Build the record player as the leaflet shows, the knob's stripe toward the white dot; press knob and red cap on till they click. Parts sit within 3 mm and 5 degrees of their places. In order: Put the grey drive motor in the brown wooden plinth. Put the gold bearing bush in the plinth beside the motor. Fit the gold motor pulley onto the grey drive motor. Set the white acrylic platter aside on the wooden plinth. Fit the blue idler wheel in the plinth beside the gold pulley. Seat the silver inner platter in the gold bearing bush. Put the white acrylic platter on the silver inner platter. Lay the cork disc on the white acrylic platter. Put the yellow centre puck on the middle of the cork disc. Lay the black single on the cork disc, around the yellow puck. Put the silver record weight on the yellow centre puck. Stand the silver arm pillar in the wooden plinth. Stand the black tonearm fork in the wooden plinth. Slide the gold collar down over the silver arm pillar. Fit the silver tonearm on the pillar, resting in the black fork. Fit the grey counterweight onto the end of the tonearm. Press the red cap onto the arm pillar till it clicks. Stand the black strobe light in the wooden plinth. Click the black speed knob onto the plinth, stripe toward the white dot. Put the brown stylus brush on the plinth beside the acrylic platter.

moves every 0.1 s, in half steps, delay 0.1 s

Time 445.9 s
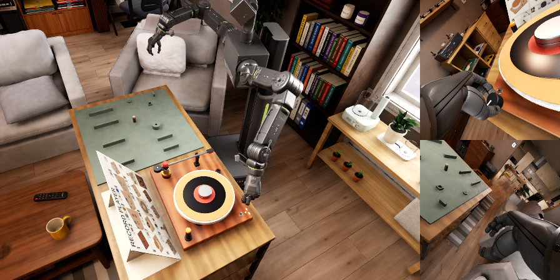C546 R428719643500600500415500447031t513518605i520561605m506561606r492534556l482532550e499677710 L552739402500600500518500598022t513479604i520444605m504445606r492464547l482465543e586655480

L491498463498450500500
L492500469498454500500
L494504476498458500500
L495520480500472500500
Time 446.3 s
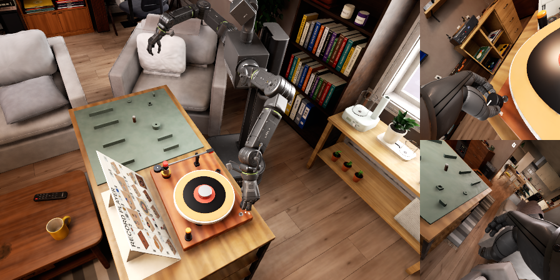C546 R428719643500600500415500447031t513518605i520561605m506561606r492534556l482532550e499677710 L550739394500600500487500599022t513479604i520444605m504445606r492464547l482465543e579659476

L495532482500484500500
L497530488
L500518494
hold
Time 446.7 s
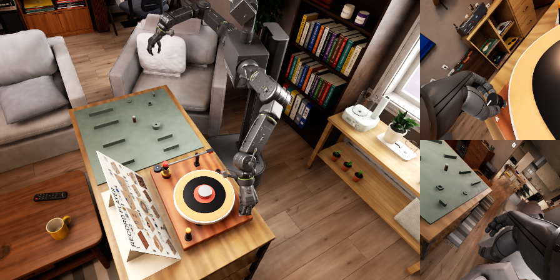C546 R428719643500600500415500447031t513518605i520561605m506561606r492534556l482532550e499677710 L549743391500600500474500597022t513479604i520444605m504445606r492464547l482465543e576665473

hold
hold
hold
hold
